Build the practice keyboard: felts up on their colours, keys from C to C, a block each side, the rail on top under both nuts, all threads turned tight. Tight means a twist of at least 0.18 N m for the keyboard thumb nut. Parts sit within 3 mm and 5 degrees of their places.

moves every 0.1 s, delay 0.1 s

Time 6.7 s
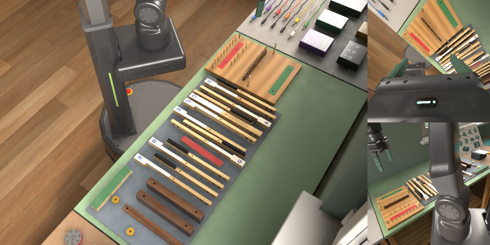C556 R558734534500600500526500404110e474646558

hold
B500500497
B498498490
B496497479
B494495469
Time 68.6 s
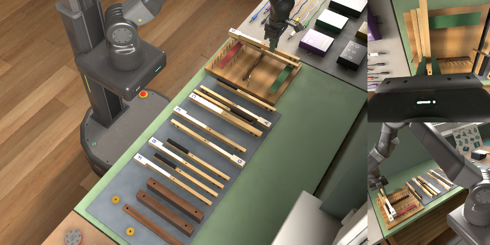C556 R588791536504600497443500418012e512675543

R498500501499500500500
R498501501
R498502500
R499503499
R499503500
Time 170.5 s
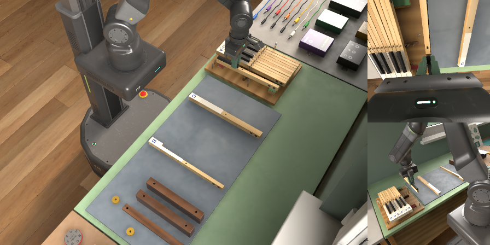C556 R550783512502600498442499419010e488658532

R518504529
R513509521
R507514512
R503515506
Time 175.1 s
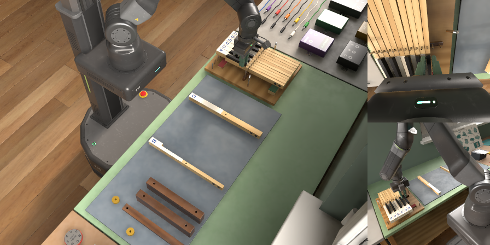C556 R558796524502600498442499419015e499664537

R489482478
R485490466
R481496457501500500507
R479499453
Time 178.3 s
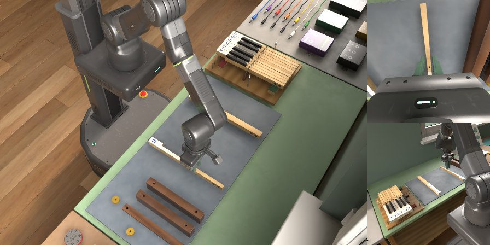C556 R507803409500600500442500419018e484678469

hold
R500499502
R501499502
hold
R500499501
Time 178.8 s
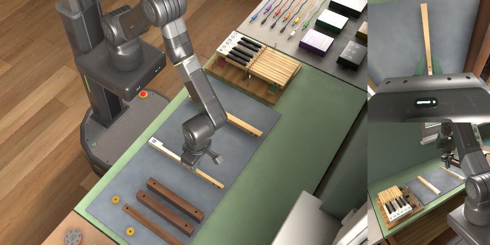C556 R507803409500600500442500419018e484678469

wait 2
R499504501
R499509501
R500510501
R500509501
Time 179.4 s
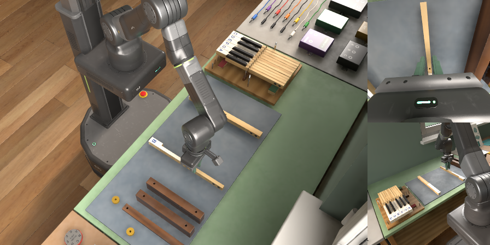C556 R507807409500600500442500419018e485680468

R500508501
R500506501
R500503501
hold
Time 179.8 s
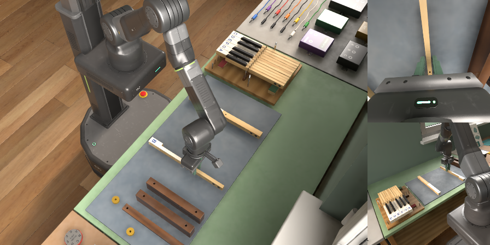C556 R507810409500600500442500419018e486681467

hold
R499499501500500500482
hold
hold
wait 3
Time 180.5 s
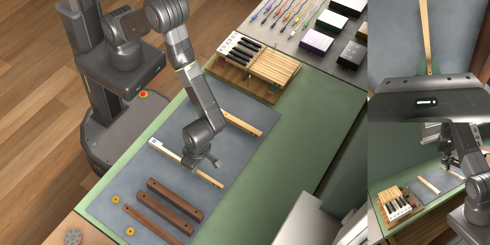C556 R507810409500600500442500419011e486681467

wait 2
R500487501
R500474501
R500467501
R500465502
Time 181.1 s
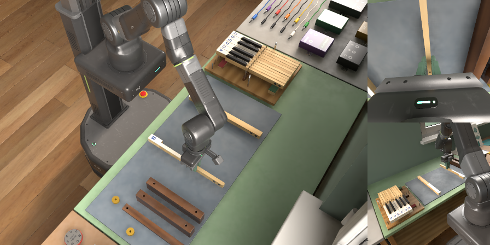C556 R507801409500600500442500419011e483677470

R502464505
R506467511
R512476521
R518485531
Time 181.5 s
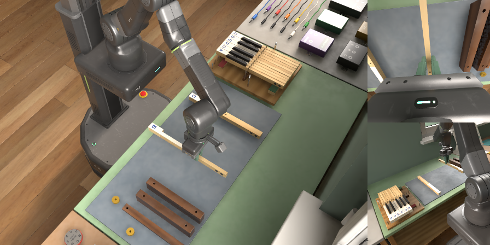C556 R509788412500600500442500419011e480671476

R523493539499500499500
R525497543
R526499544
R526499544500500499500
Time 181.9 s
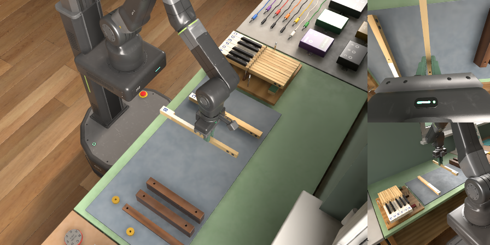C556 R521786432500600499442499419011e483665490

R526499544
R526499544
R526499543500500499500
R526499543
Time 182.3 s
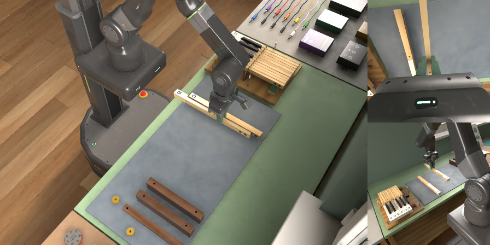C556 R533785451501600498441499419011e487662501

R525500544500500499500
R525499543
R525499543500499499500
R526499544
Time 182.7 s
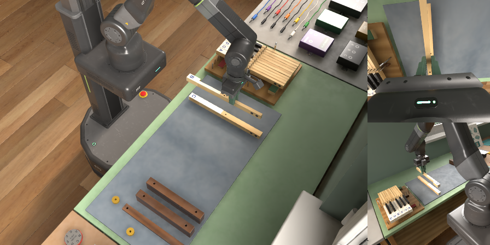C556 R545785471502600498442499419011e491661511

R526499543500500499500
R525499543
R525499543500500499500
R525499543
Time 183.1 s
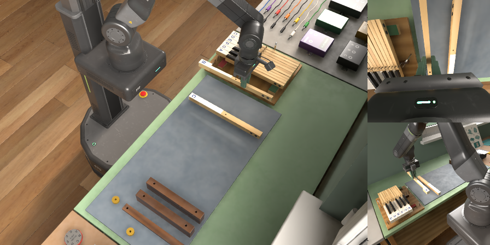C556 R557785490503600497442499419011e495662520

R524499542500500499500
R523500539
R518502531
R513505523
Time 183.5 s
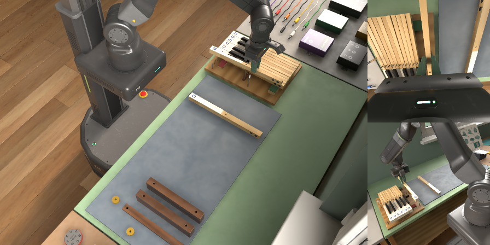C556 R567786507504600496442499419011e500665529

R508510515
R504513508
R501508503
hold
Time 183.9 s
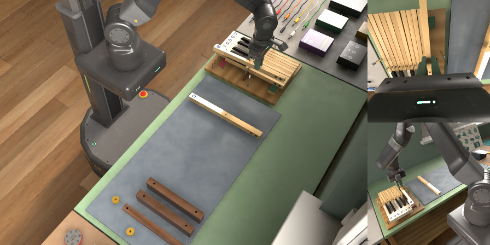C556 R570791512504600497442500419011e504667531

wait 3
R499499500
R499499499
R498499499
hold
hold
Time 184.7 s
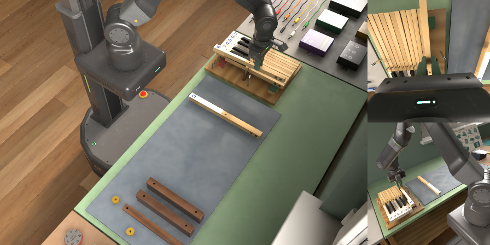C556 R570791511504600497442500419011e504667531

hold
R499500500
hold
R498501500
R498503500
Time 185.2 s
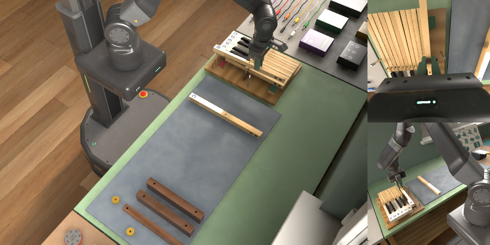C556 R570791511504600497442500419011e504668531

R499504500
R499504500
R499504500
R498504500
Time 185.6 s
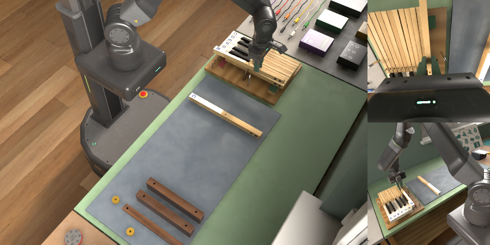C556 R570794511504600497442500419011e505669531

R499504500
R499504500
R499503500
R499503500
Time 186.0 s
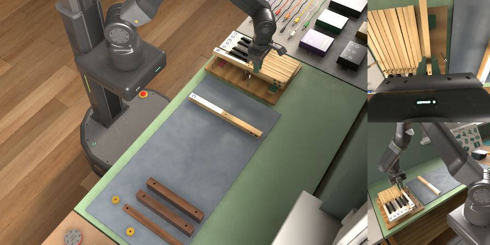C556 R570796511504600497442500419011e507670531

R499504500
R499504500
R499504500
R499504500
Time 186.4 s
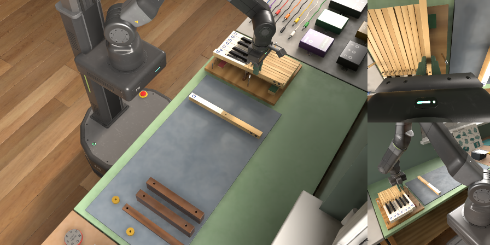C556 R570798511504600497442500419011e508670531

R499504500
R499503500
R499502500
hold
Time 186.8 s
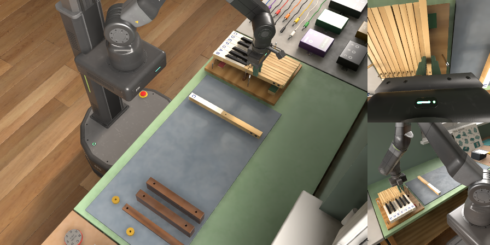C556 R570800511504600497442500419011e509672531

hold
hold
R498499500501500499510
R498499500501500499505
R499499500500500500500
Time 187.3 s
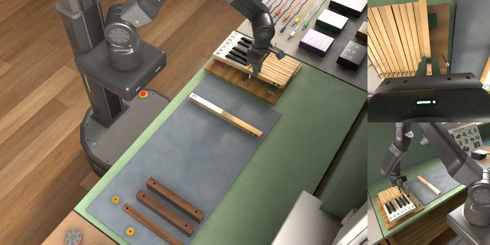C556 R570800511505600498442501419011e509671530

hold
hold
hold
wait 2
R498487499
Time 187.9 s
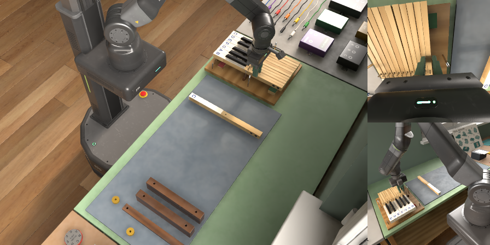C556 R570800511504600497442500419016e509672530

R497475497
R494474490
R490481480500500501512
R484490468
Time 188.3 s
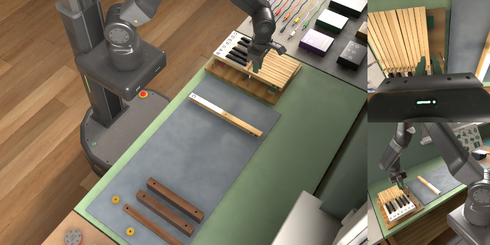C556 R568791508504600497442500419016e503667528

R480496458501500501500
R478499454
R478499453501500501500
R477499454501500502500
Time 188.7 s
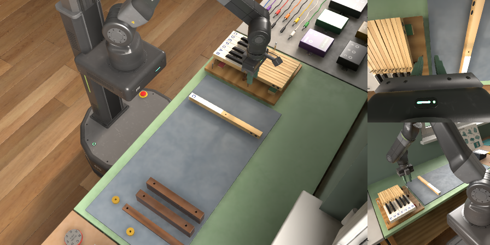C556 R560790490503600499442501418028e499665518

R477499454
R478500456500501501500
R480501459500501501500
R485506468
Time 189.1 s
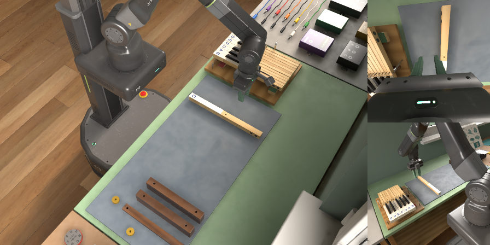C556 R550790469501600500441501419028e497666507

R489512478
R494518488
R497522495
R498523499
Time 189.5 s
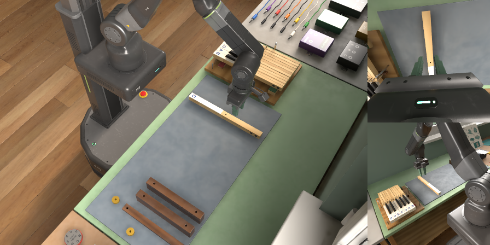C556 R546796461500600500441500419028e500670501

R499519500
R499510500
hold
hold
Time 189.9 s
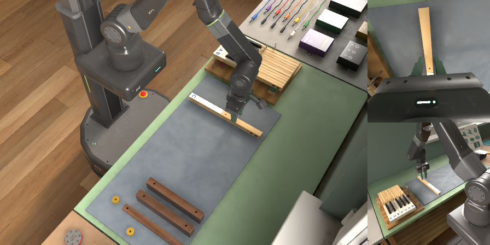C556 R546803460500600500441500419028e503673500

R500499501
hold
hold
hold
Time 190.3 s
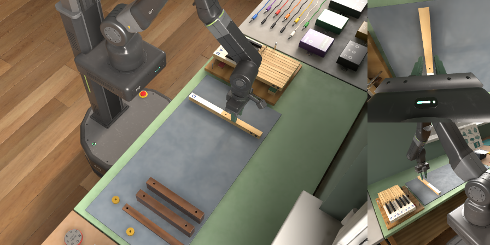C556 R546803461500600500441500419028e503673500

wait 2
R500505501
R500510501
R500510500
R499508500
R499508500
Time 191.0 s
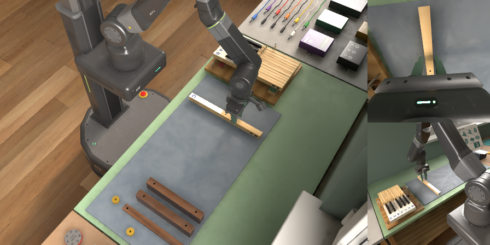C556 R547807461500600500441500419028e505675499

R500507501
R500504501
hold
hold
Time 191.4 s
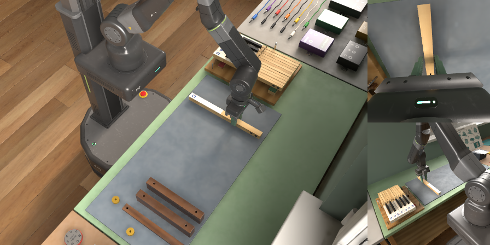C556 R547810461500600500441500419028e507676499

R499499500500500500471
hold
hold
hold
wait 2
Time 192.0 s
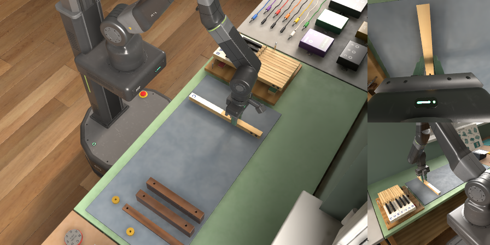C556 R547810461500600500441500419021e507676499

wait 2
R499488500
R499475500
R499467500
R500466501
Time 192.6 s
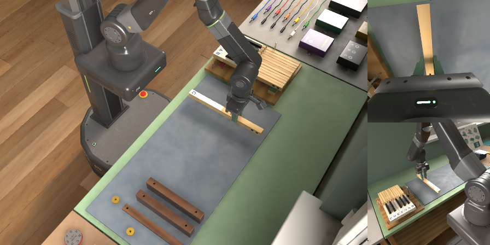C556 R546801461500600500441500419021e502671501

R501466504
R504468510
R509475521
R514484531499500499500
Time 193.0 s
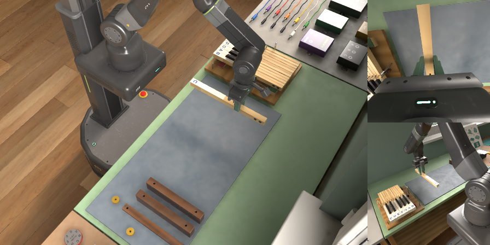C556 R549787466500600500441500419021e495665507

R518492539
R520497543499499499500
R521500545499499498500
R521500544
